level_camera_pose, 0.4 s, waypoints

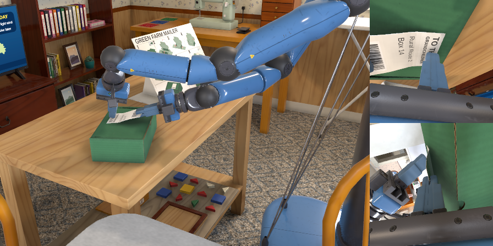R -148 479 1111, -97 24 -1, 24 97 -2, 0. L -240 484 1125, -16 91 38, -98 -18 2, 0. Base. Camera 1343, 0 42 91, 100 1 0
R463620528403524499524597498000 L440621531484591538402482502000 B500500500

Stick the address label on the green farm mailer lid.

R463620528403524500524597498004 L440623531485591538402483502003 B500501500
